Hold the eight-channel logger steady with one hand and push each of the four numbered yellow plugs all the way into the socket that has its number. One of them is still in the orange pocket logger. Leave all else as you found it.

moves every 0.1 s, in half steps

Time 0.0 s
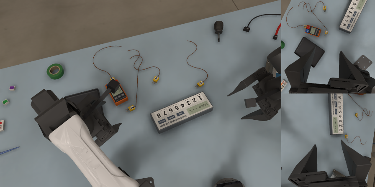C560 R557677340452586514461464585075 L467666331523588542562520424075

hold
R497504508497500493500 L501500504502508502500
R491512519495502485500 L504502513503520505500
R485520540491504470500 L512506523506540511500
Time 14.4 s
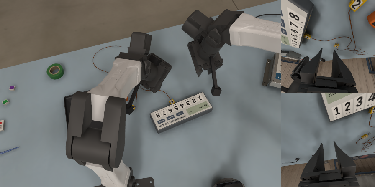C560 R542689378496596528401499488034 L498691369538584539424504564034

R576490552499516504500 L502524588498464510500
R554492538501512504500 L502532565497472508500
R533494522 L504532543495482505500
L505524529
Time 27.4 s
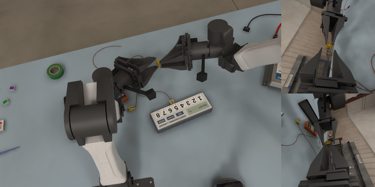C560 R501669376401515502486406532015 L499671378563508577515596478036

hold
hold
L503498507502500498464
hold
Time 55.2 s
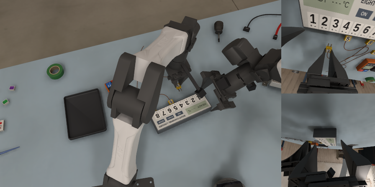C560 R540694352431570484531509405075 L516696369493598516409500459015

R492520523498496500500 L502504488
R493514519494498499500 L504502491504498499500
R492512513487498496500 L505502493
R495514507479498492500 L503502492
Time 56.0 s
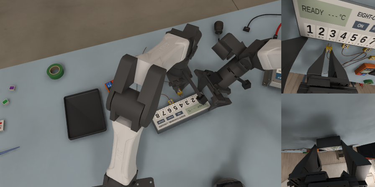C560 R540700355436572471532490406075 L517699365492598516409500458015

R503498494 L505496495
R506498491496502499487 L503494496
R512510488495502495500
R521522485494502491500 L502494498
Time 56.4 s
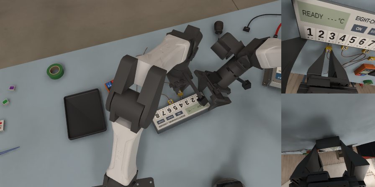C560 R540700354437572470532488406070 L517699365492598516409500458015

R527530485492502486500
R530534481491502484500 L502494500
hold
R530534479
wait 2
R530534481 L502494498
R528534483 L503494494
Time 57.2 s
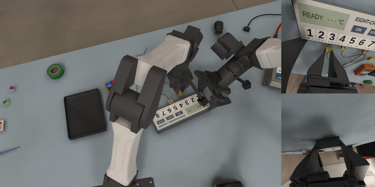C560 R540700354437572470532489406070 L517699364492598516409500458015

L504494487502498498500
R527534485492504486500 L508492479498498498500
R524532492494504487500 L508492477496500497500
R520530500498504487500 L508494477494502497500
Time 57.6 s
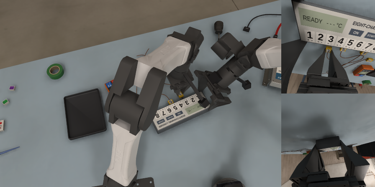C560 R540700355437572470532489406070 L518699363493599516409500458015

R517528505500504490500 L507504473492502499500
R514526511502504490500 L508514469490502500500
R511522516503506492500 L508518469488502500500
R509520520505506493500 L510520469
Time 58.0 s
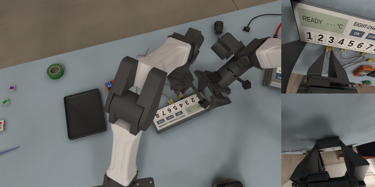C560 R540700355437572470532489406070 L518700362493598516409500458015

R508518524507506493500 L508522467
R505518527509506494500 L509524463484504499500
R505516529 L507524459482504499500
R504516533511506496500 L506520454480504500500
R504516535 L510508455482504497500
R504516535513506496500 L514496458485504495500
L515494460487504496500
hold
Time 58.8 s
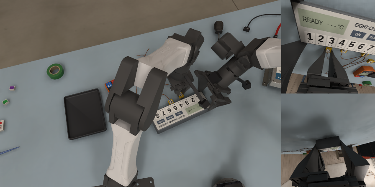C560 R540700355437572471532489406070 L518700362493598516409500458015

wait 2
R504520521507504495500 L509496473489504496500
R507524505503502492500 L505496485492502497500
R513530494499502492500 L503498494494502499500
R519534485494500489500 L500496500496502499500
R521536484 L498496502
L499496496494502501500
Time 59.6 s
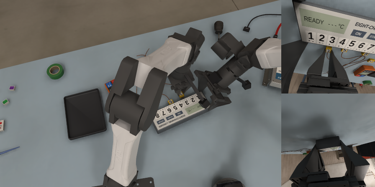C560 R540700354437572470532489406070 L518699363493598517409501458015

R519534495496504487500 L504498480490502500500
R517532509502504490500 L505500470488502498500
R514528515504504491500 L504508466486500499500
R509524520505506493500 L505514462484502499500
R506522523507506493500 L505518462
R503520529509506494500 L507522461
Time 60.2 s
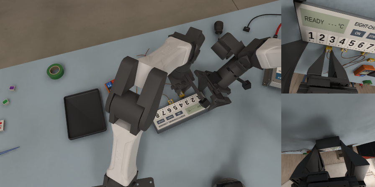C560 R540700355437572471531489406070 L518699363493598516409500458015

R502518533511506494500 L507524459482502499500
R502518535513506496500 L506524456
R501516537 L505522450478502500500
L506518446
L511506449480504498500
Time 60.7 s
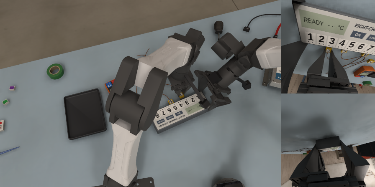C560 R540700355437572471531489406070 L518700362493599516409500458015

L516494456485504495500
L516492458
L515492460
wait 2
R508528544516508493500 L519494442483504495500
R515536553520510489500 L522494423479504494500
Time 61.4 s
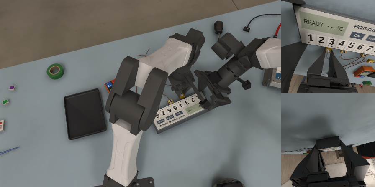C560 R540700355437572471531489406070 L519700361493599515409500458015

R512538567526512489500 L525494407473506491500
R511538585532514490500 L525496397465508490500
R511538599539516489500 L528496389457510492500
R512538616545518488500 L532498378448510493500
R511540640555524488500 L531498351436510493500
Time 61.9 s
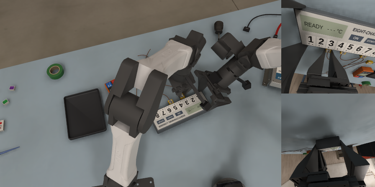C560 R540700355437572472531490405070 L519700360493598516409501458015

R512540669565528487500 L530496321424510492500
R514538702578536486500 L533484293415512489500
R517536731588542483500 L537472273407512485500
R519534743595544482500 L537466263402514482500
R520532750597546483500 L536464256400516482500
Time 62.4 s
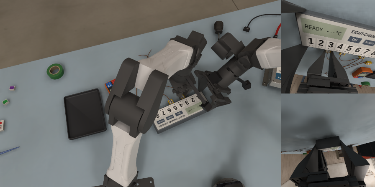C560 R540700356437572473530491405070 L519700358493599514409500458015

R519532743594544484500 L535466262402516482500
R518532727588540483500 L534468277407514483500
R517534688576534485500 L532474313422512484500
R517532641559526486500 L530480355440510485500
R515530586539516489500 L523486407461508489500
R514528535518508489500 L514488456483506493500
R516522501504502491500 L508486491496504497500
R519518475494500489500 L503482519508500499500
R520518467490498488500 L499482528512500500500
R524520466488500488500 L499480530512500500500
R524520468488500488500
hold
L501480527512500500500
hold
R524518470 L501482527
R513506484493502495500 L501488516508502499500
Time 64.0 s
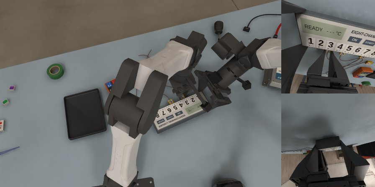C560 R540700354437572470532489406070 L519700361493598518410501457015

R504494499498502500510 L501494508506502501510
R497486506501502504500 L500500498502502500506
R492482509505502507500 L499502492498502500500
R490480508 L499502492
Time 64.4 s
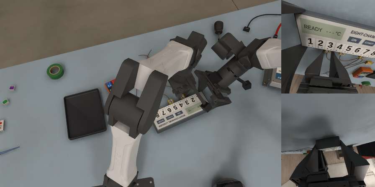C560 R540700354437571471531489406070 L519700360493598517409501458021

R490478508 L501496494
R493470507503500507500 L500480502502502498500
R497460506501502504500 L497462508505504497500
R504450509499510496500 L489444506503516494500
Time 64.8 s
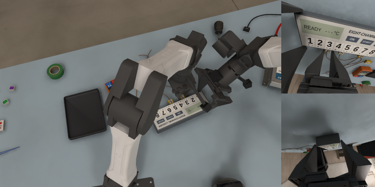C560 R540696355436571471531489405075 L519698360493598517409501459021

R513442517498522489500 L473434503502534490500
R523446529494542479500 L450446495498556487500
R534456537488560467460 L431462488497576483513
R541480542483574460460 L422482480501588484500
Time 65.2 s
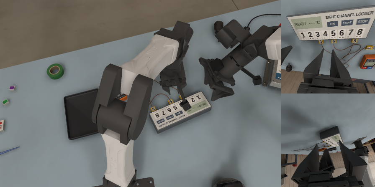C560 R544690359441579482504481402053 L510690359506599515401508492033

R545498543479582458470 L419494477505592483500
R547506543481588460500 L419498477514592480500
R549506545482590462500 L418496481522592480500
R549504543486592465500 L418496481532588479500
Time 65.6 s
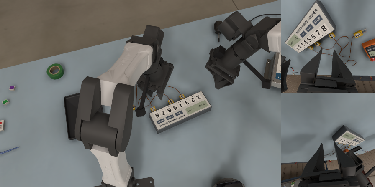C560 R552690366456590500451476416034 L496690355525596514413516546034

R549504543488594467500 L422496484538586480500
R547502543491594470500 L426502485542576483500
R549502543495596473500 L429508487541568485500
R551502544500596476500 L441524487530552489500
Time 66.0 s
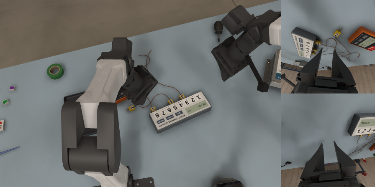C560 R560690373477596515411485457034 L483691353542589520443508582034

R551504544504596478500 L455538488520540491500
R549504543506592481500 L469536490509526494500
R547504543507586481500 L481528494505516493500
R538504535509570485500 L490520498
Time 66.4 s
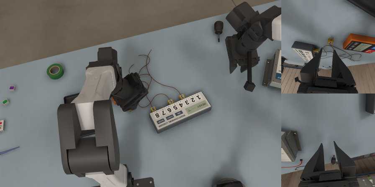C560 R568691380499597526400496508034 L478696352547586519457504590034

R528506525506550489500
R518504515503528492500
R511504508501514496500
hold
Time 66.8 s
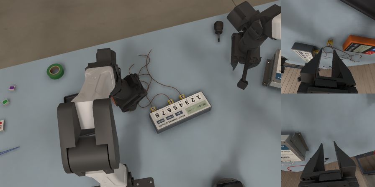C560 R570691382506596528403499524034 L477697352548586519457504590034

hold
L499516496498500500500
L499524496498498502500
L499530496
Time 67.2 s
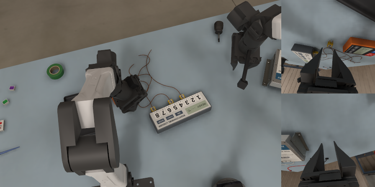C560 R570691382506596528403499524034 L477699351548586518457505590034

L498532498498496502500
L498530500
R504502503 L498524500498498502500
L500520498
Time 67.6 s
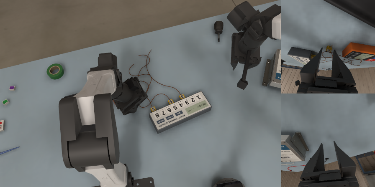C560 R570691382506596528403499524034 L477702352547586519456504590034

L498516498
L501516496
L501516496498500502466
L501518496
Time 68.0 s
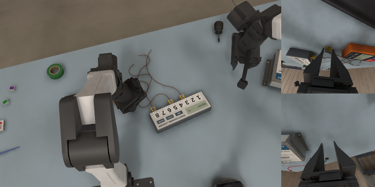C560 R570691382506596528403499524034 L477703352547586520456503590016

L501518492
hold
L501516492
L501510494
L501502496498500500500
L500482500500500500500
L500462502502500500500
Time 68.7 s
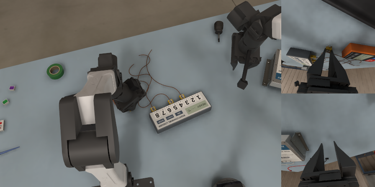C560 R570691382506596528403499524034 L477702352547586519456504589015

L499450504
L498448510506500501500
L500462510
hold
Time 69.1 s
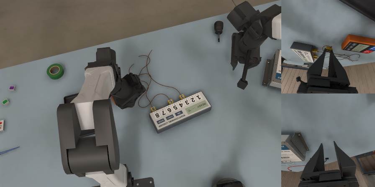C560 R570691382506596528403499524034 L477696352547586520456503590015

hold
hold
L508480512506498503500
L523468520509494506500
L550466529506486511500
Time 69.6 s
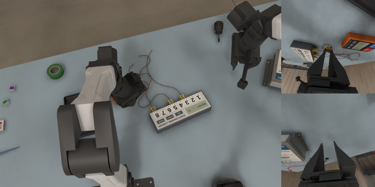C560 R570691382506596528403499524034 L479694353545587521454502589015

L574470538499476514500
L599480546495464515500
L614488553494452513500
L623498553496442509500
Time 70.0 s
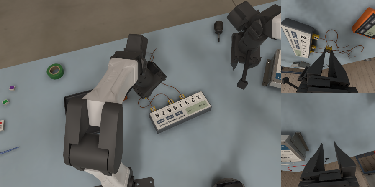C560 R570691382506596528403499524034 L493691359534590526439500579015

L627500553501434506500
L629498554508428499500
L629500554513426494500
L623508551514426488500
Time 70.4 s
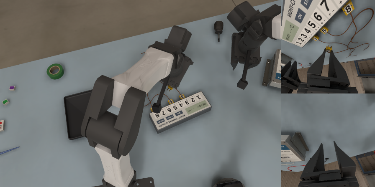C560 R570691382506596528403499524034 L514691368518590539412498547015

L612520546514432488500
L587536538510446490500
L562546527507462495500
L536552513502478498500
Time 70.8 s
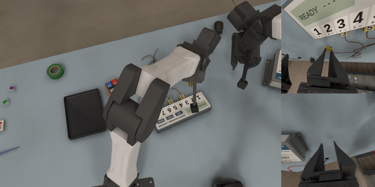C560 R570691382506596528403499524034 L529696373508587549401501515015

L516550503500488500500
L508538501
L504530499500498500500
L501526496
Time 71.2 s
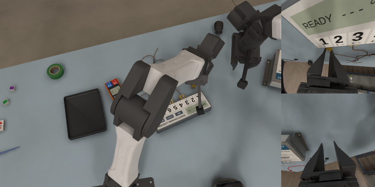C560 R570691382506596528403499524034 L531701374506587550400501510015

L499526496
hold
L501518496
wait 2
L500512498
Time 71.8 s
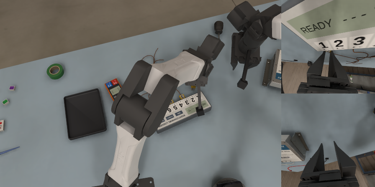C560 R570691382506596528403499524034 L531702374506587549400501510015

L500508498500500500513
hold
L502508498
hold
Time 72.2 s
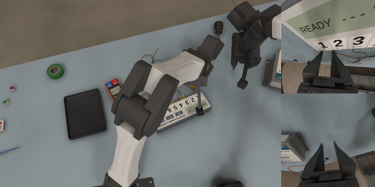C560 R570691382506596528403499524034 L531702374505587550400501510028

L505506497
L504504499
L504498499
L506480501500502498500
L504460499503504496500
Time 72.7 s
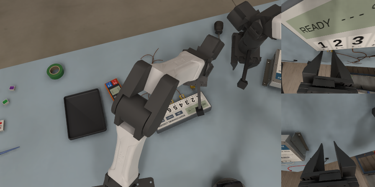C560 R570691382506596528403499524034 L530702374505587549400501510028

L496440491502510498500
L484426477502520498540
L471422456504540503540
R500502500 L457432433505560505540
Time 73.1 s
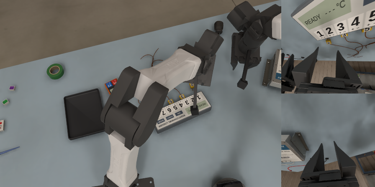C560 R570691382506596528403499524034 L528691370513586549403500525067

R486500498500500498500 L435458411504578511500
R466498496 L423484399506586513500
R434496494502498498500 L421500396512590512500
R404494491504496499500 L425506397519588507500
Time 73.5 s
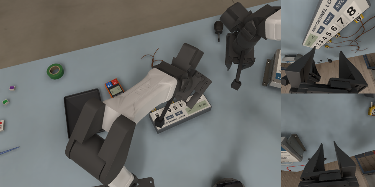C560 R563691381505596529403499523034 L515688353530586542428491569074

R384496487506498499500 L435510409522576504500
R377500484506500499500 L444512425522562502500
R383508483506502499500 L461514446516542503500
R399516484 L476514465510526502500
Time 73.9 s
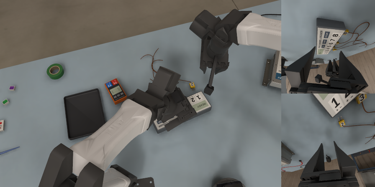C560 R543690379504594532403497523034 L507689341542582539455481588074

R423528486501502496500 L489510482
R441534489499502494500
R461534493
R476526498
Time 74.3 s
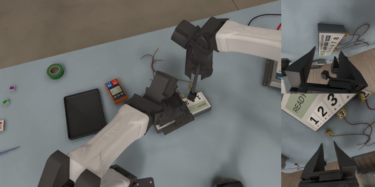C560 R533695377506594532403499523034 L506690339543582538458481589074

R488518498
hold
hold
hold
R492504497498484500500 L498514498498502500500
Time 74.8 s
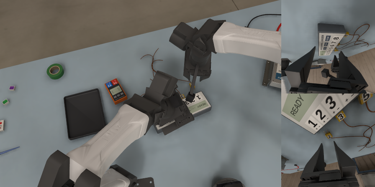C560 R533696376507595532403499523034 L506691339543582538458481589074

R489504492498468502500 L496524497496502499500
R483504491499452504500 L496534499
R483508493501446504500 L497536504496500499500
R491524492498458502500 L498526510
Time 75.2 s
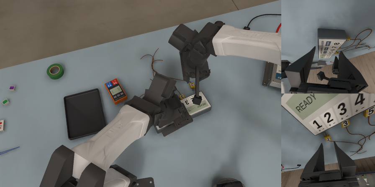C560 R531699375498595531400499497034 L506695339543583536458483589074

R497538493496476497500 L501514518494502497500
R497536493 L499514514487502494500
R499534496 L500514512479502490500
R501530494 L503514509476500488500
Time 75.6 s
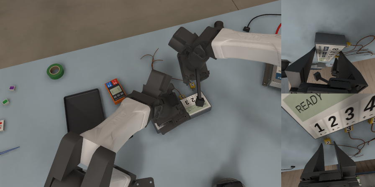C560 R530702376496595531400499492034 L505698341546584528458492591074

R503530492 L503512507476500486500
R501528492 L504508503482498489500
R501526492496498497466 L502504500489498492497
R501528492 L502498498
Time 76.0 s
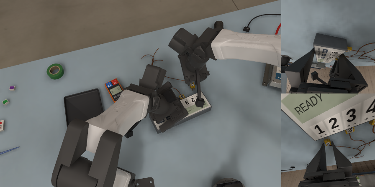C560 R530703376496595531400499492015 L505700341551584521457503590071

L503496494498500500484
R501530492 L498506487495500503500
L491516482491500506500
R502524490 L488520476488498508500
R501510492 L485524471486498508500
R496480497500498502500
R491446503503498507500 L485524469
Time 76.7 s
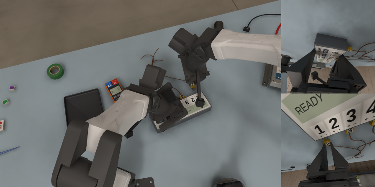C560 R531702375497595531400499492015 L506700340551584520458503590070

R489430504 L485524469
R487426502 L485526469486498510500
hold
R491460503
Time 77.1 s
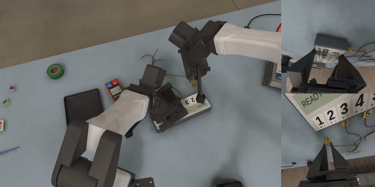C560 R530695376495595532400498491015 L506700340550584520458503591070

L485524469
hold
R492482497
R488494498502494502500
R480506496500490502500
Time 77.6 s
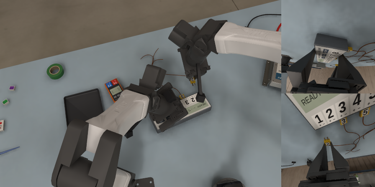C560 R530695376495595532400498490015 L506700340550584520458503591070

R471510491500482502500
R462512487502476502500
R457516480502472500500
R460518476502472500500
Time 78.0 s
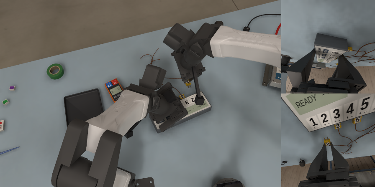C560 R525696373490594532403497478015 L506700340550584520458503591070

R474514473500476500500
R487510471502484502500
R498512475
R506508481500498500500
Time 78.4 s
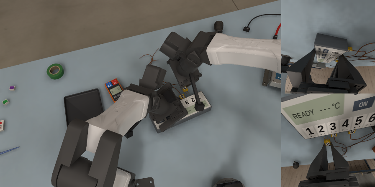C560 R523699369488594531405498470015 L506700340550584520458503591070

hold
R496488497
hold
hold
R497486495 L485524473486498508500
